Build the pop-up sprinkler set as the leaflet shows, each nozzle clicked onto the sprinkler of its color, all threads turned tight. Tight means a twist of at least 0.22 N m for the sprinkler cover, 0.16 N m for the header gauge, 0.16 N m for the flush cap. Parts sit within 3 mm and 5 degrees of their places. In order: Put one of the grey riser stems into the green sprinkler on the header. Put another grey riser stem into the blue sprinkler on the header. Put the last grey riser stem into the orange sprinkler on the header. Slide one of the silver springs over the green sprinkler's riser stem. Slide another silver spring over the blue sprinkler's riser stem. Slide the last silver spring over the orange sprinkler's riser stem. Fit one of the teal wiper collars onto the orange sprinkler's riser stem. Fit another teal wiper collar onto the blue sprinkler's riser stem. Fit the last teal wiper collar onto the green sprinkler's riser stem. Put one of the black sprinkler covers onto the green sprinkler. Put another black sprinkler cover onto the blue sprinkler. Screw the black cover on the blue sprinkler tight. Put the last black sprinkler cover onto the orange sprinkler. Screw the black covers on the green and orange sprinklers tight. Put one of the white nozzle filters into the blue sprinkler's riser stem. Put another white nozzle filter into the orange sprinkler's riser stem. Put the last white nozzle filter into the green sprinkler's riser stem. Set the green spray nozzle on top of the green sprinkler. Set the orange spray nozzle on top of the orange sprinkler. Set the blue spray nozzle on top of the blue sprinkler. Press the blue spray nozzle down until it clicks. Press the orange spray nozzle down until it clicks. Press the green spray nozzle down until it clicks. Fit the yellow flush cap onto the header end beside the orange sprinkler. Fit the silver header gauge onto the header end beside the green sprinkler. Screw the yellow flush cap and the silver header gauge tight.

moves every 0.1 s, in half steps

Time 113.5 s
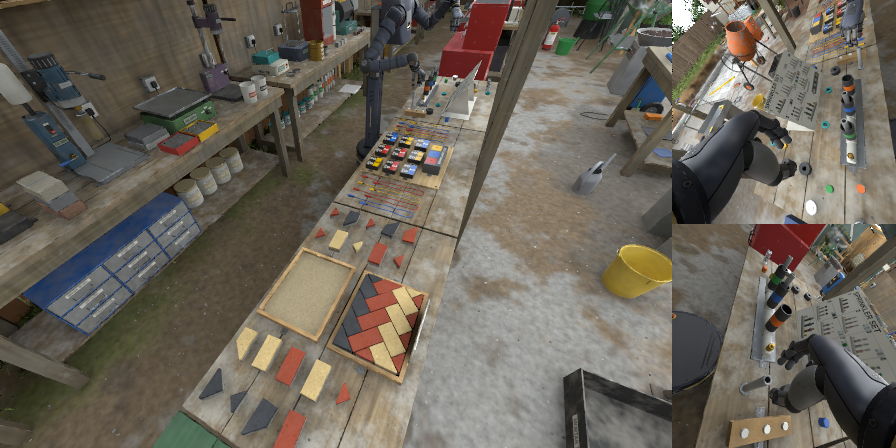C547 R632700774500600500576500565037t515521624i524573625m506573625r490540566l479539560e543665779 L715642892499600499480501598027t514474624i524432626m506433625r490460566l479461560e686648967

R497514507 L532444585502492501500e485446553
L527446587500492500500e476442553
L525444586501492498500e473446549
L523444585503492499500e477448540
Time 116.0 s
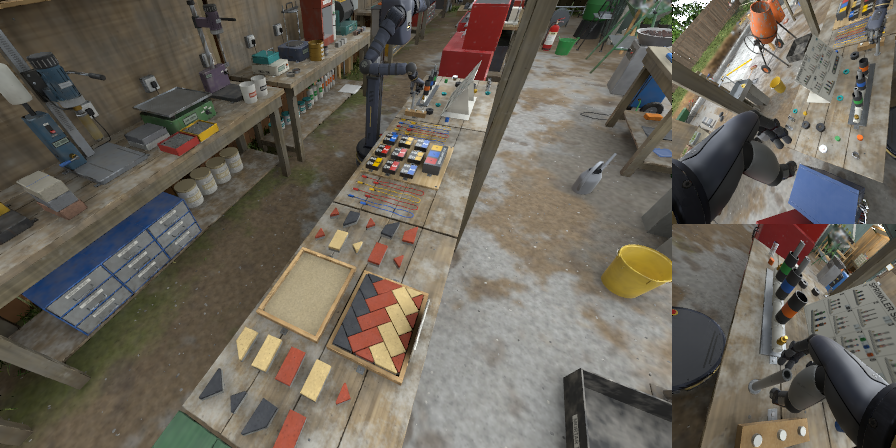C547 R632714774499600500575500566036t515522624i524572625m506572625r490540566l479539560e543668783 L730608944500600501465500594027t514474624i524432626m506433625r490460566l479461560e675617988

R500504500i500495500m500495500
Rt500504500i500495500m500495500
Ri500495500m500495500
Rt500504500i500495500m500495500
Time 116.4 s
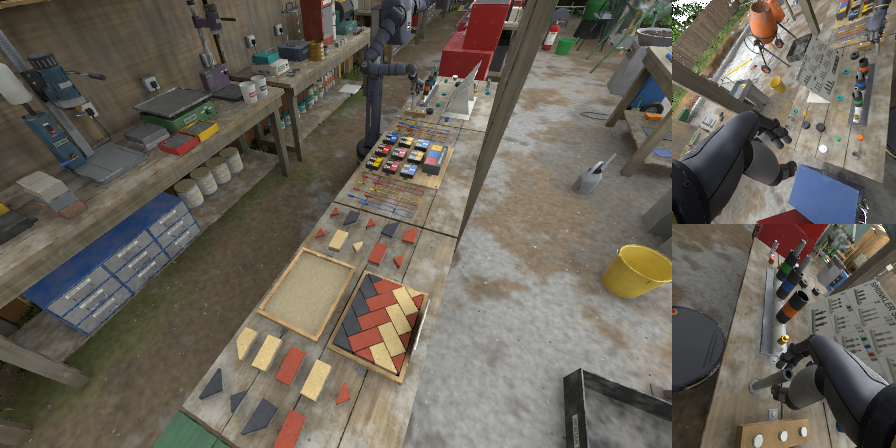C547 R632715774500600500575500566023t515527624i524565626m506565625r490540566l479539560e543668783 L730608944500600501465500594027t514474624i524432626m506433625r490460566l479461560e675617988

Rt500504500i500495500m500495500
Rt500504500i500495500m500495500
Rt500504500i500494500m500495500
Rt500502500i500496500m500495500
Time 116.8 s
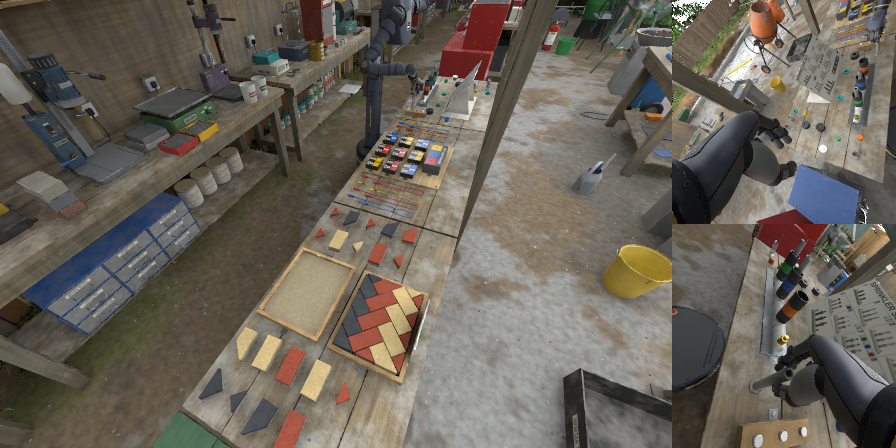C547 R632715774500600500575500566014t515531624i524560626m506559625r490540566l479539560e543668783 L730608944500600501465500594027t514474624i524432626m506433625r490460566l479461560e675617988

Rt500499500i500500499m500495500
Rt500504499i499497499m500499499
Rt501510497i499495498m500498498r500500498l500500498
Rt501512497i499494499r500500497l501500497
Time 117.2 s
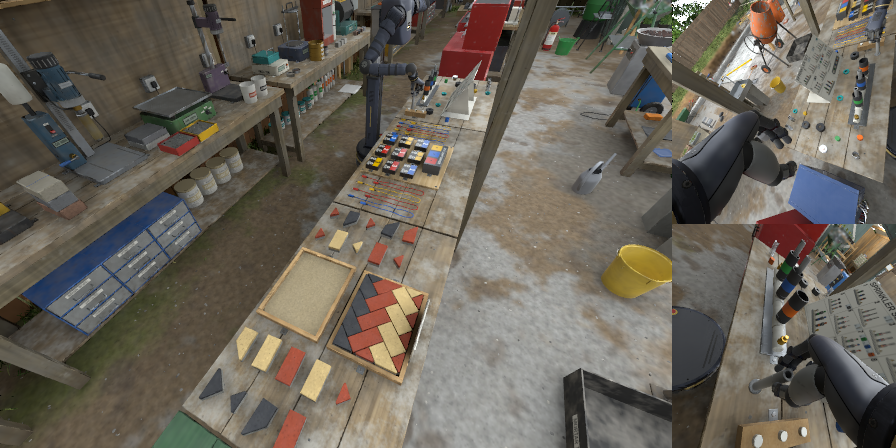C547 R632715774500600500575500566012t515530624i524558626m506558625r490540566l478539560e543668783 L730608944500600501465500594027t514474624i524432626m506433625r490460566l479461560e675617988

Rm500497498r500500497
R500490500i499494498r500500497l501501497
R501472503500498500500r500500497
R507452508500496500500m500496499r500500497l500500498
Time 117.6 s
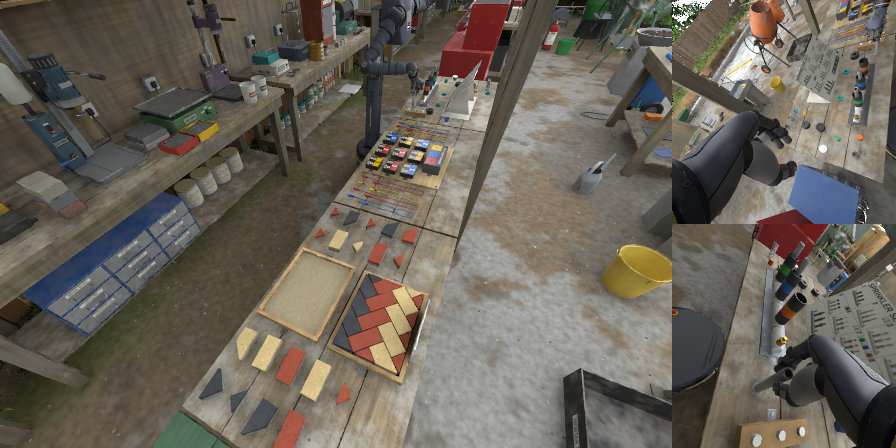C547 R632712774500600500575500566011t515532624i524558626m506558625r490540562l479540556e542668782 L730608944500600501465500594027t514474624i524432626m506433625r490460566l479461560e675617988

R518438519500492500500i499494498r500500497l500500498e516498479
R528428530500490500500t502510497l500500498
R539422540500488500500t502511497i499493498m500495498r500501497l500501498
R544420544500488500500l500501498
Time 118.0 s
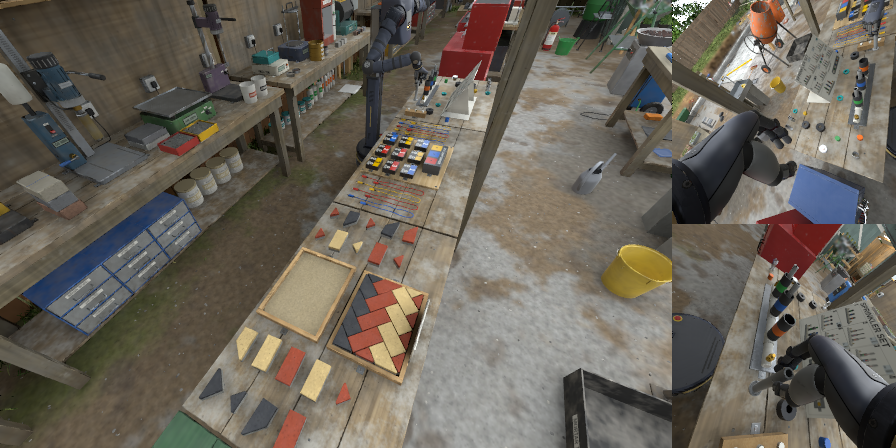C547 R638697781500600500570500571011t515532624i524558626m506558625r490540559l479540553e549667775 L729608944500600501465500594027t514474624i524432626m506433625r490460566l479461560e675617988

R547422547500488500500t502512497l500501498
R549426553500488500500i498492497r500501499e585510453
R550430553501488498500e600512459
R553436557503488499500r500501499e609512468
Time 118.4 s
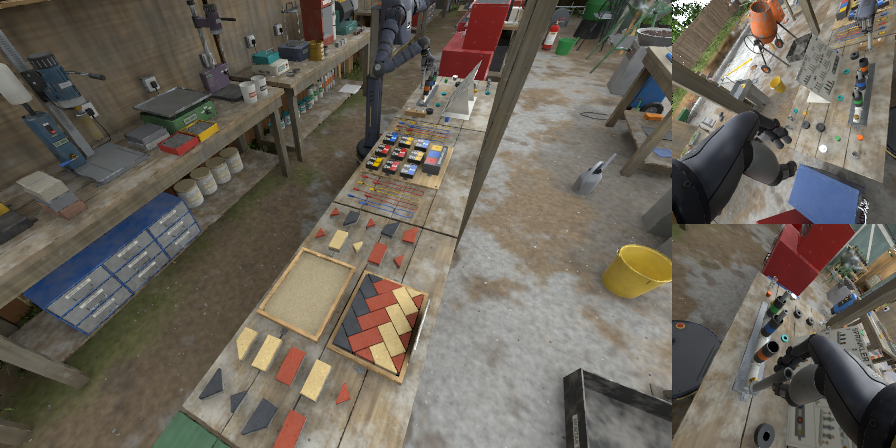C547 R648680792500600499563501578011t515532624i525557626m507558625r490541557l478541551e567669764 L729608944500600501465500594027t514474624i524432626m506433625r490460566l479461560e675617988

R557442559502488501500e619510479
R558452557500490500500t502513496m499495497r499501499e614506490
R553466552501490498500e594492485
R540486542501492498500r499501499e559488485
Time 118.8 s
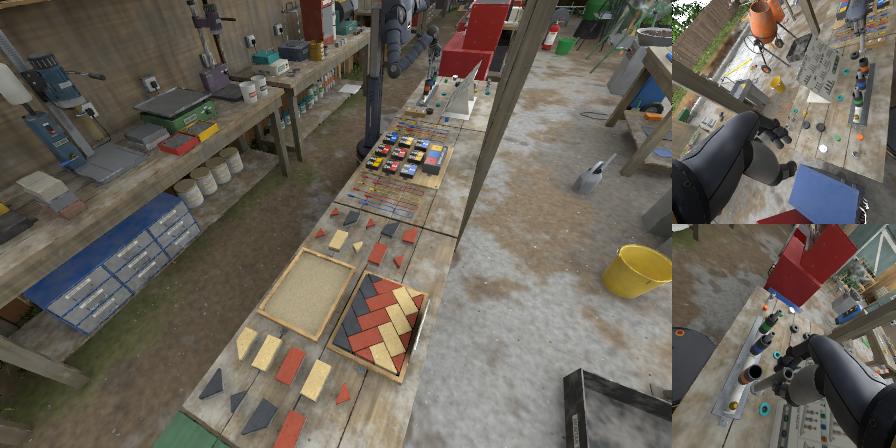C547 R660670804500600499556501583011t515532624i524557626m506557625r490542556l478541551e591669761 L730608944500600501465500594027t514474624i524432626m506433625r490460566l479461560e675617988

R523510526501494498500m500495498e527498499
R511518514e506506507
hold
hold
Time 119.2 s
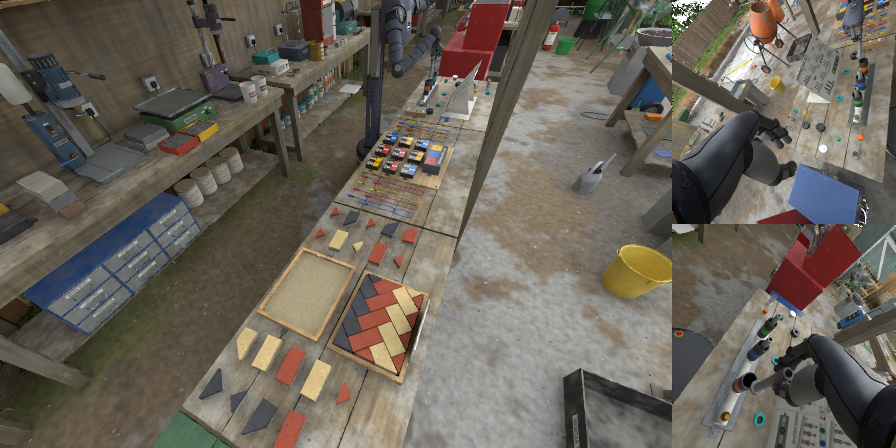C547 R664672808500600499554500584011t515532624i524557626m506558625r489543556l478541551e595669761 L729608944500600501465500594027t514474624i524432626m506433625r490460566l479461560e675617988

hold
R500506511504500502500
R497514521505500504500
R495516520505500504500
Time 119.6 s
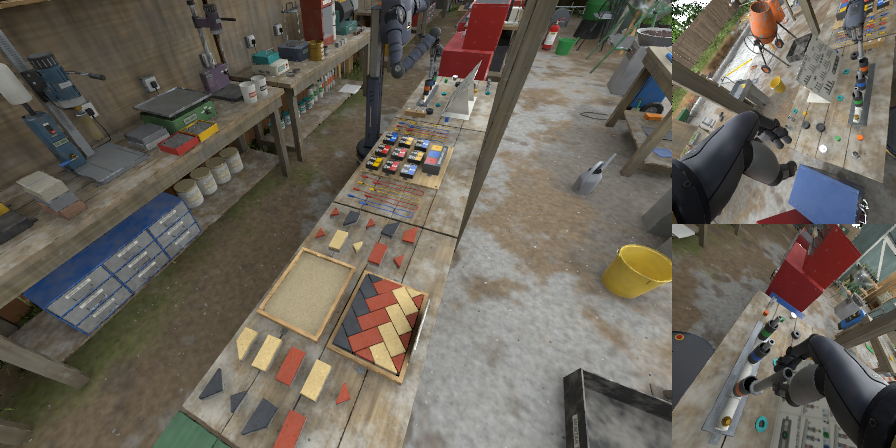C547 R663673811499600502554499584011t515532624i524557626m506558625r489543556l478541551e595670762 L730608944500600501465500594027t514474624i524432626m506433625r490460566l479461560e675617988

R496514514
R498514505
R499514502
R500514500499500502500
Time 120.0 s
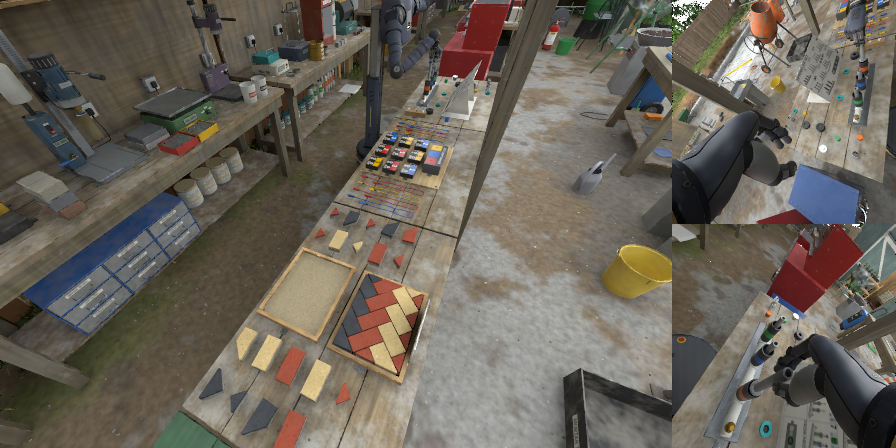C547 R663677813498600503554499584011t515532624i524557626m506558625r489543556l478541551e593672763 L730608944500600501465500594027t514474624i524432626m506433625r490460566l479461560e675617988

R500516500
R500524500
R500534500t503513496i498492497
R500546500
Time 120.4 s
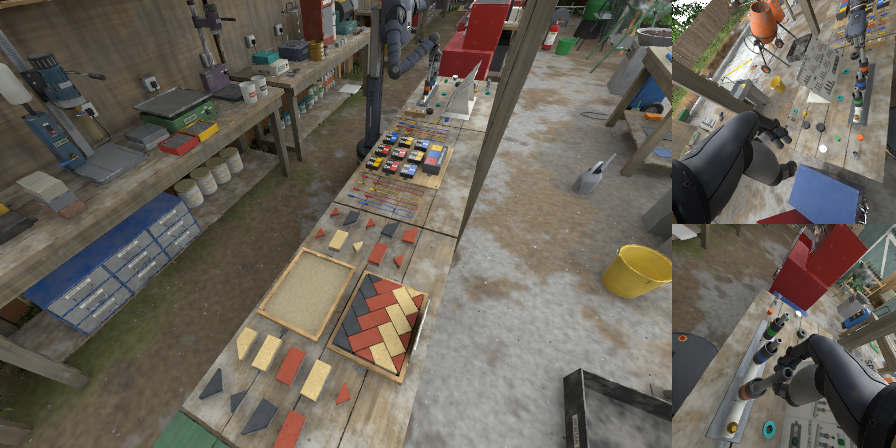C547 R663682813497600502554500584011t515532624i524557626m506558625r489543556l478541551e590672764 L730608944500600501465500594027t514474624i524432626m506433625r490460566l479461560e675617988

R498554499
R498556499e470510517
R500554500e475510517
R500546500e479508512
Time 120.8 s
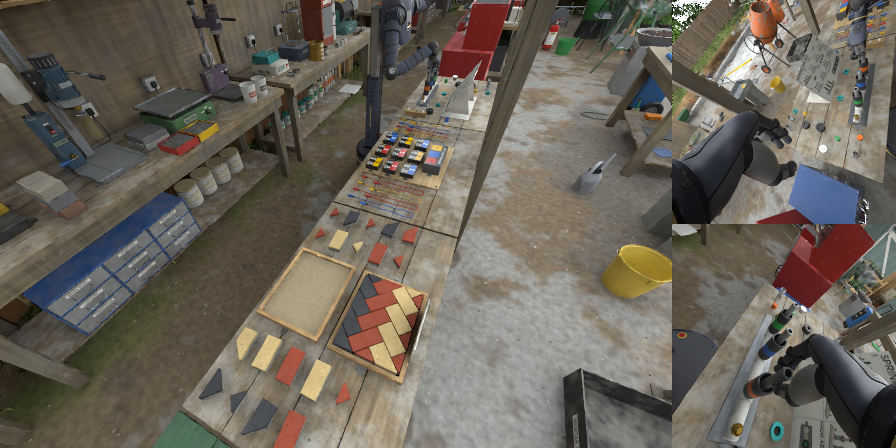C547 R663694813497600502554500584011t516532624i524558626m506557625r489543556l478541551e584674767 L730608944500600501465500594027t514474624i524432626m506433625r490460566l479461560e675617988

R500538500
R500524500
R500512500
hold
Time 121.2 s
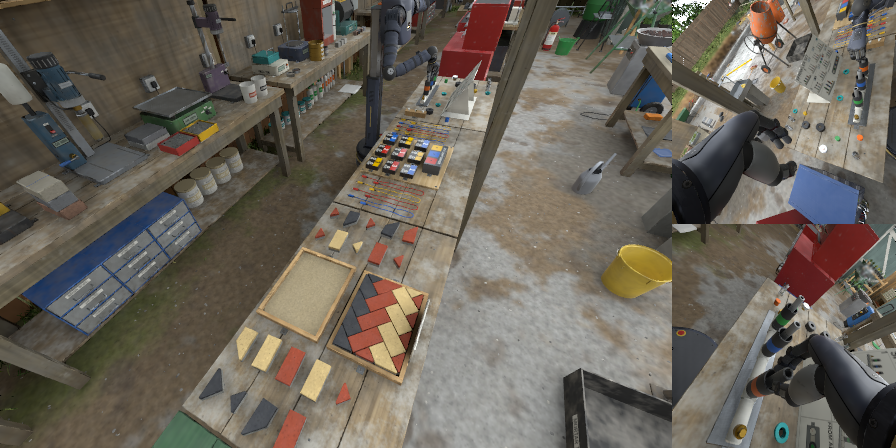C547 R663700812497600502554500584011t516532624i524557626m506557625r489543556l478541551e582675769 L730608944500600501465500594027t514474624i524432626m506433625r490460566l479461560e675617988

Ri498491497m500496499
hold
hold
Rt501507498i499496498m500498499 L500512491t501508500i500492500m500491501
Rt500499500i499500500m500500499 L499528482
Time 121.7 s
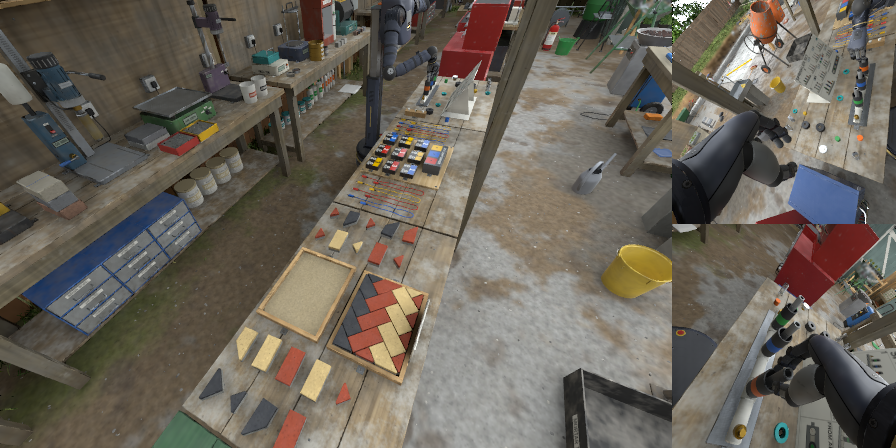C547 R663700813497600502554500584012t516531624i524558625m507558625r489543556l478541551e582675769 L729610943500600500465500594035t515478624i524428626m506428625r490460566l479461560e675618988

R500500500t500499500i500502500m500501500 L500548476500504500500i500493500e495536496
R500496500t500498500i500503500m500503500 L500566471t500503500e488544497
R500478500t500497500i500504500m500504500 L499582469500504500500e481548498
R498458499t500494500i500509500m500509500r500499502l500499502 L500590467500506500500e477554496
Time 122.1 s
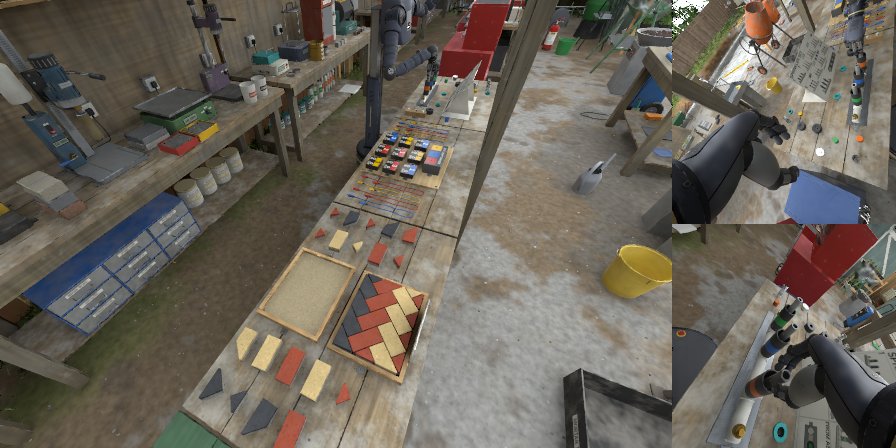C547 R663697812497600502554500584019t515528624i524562626m507561625r489543556l478541551e583675768 L729626936500600501468499595044t515483624i524424626m506424626r490460566l479461560e673628987

R499440493500502500500t500496500i500507500r501497503l500499504 L497592468500506500500
R498428484500504500500t500499500r500498506l500499503 L497594468500506500500
R497424459500508500500r500499504l501499505 L494594469498506499500
R494424436500514500500l501499504 L493596473498506499500
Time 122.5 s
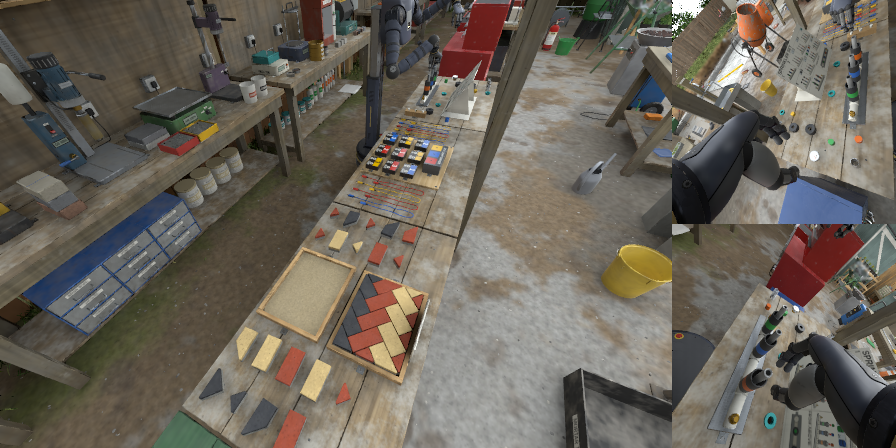C547 R663681806498600502558500581027t515526624i524568626m507568625r490540562l478540556e587671763 L729647930500600500473500596044t515483624i524424626m506424626r490460566l479461560e669641984

R492426424500516500500i499500500r500500502l501499504e495468463 L488596479500506500500
R492430420500516500500r500500502e494466464 L483594484500506500500
R491432417500516500500r500500502e492462464 L479596488500506500500
R491434417500514500500r500500502 L476596494500506500500
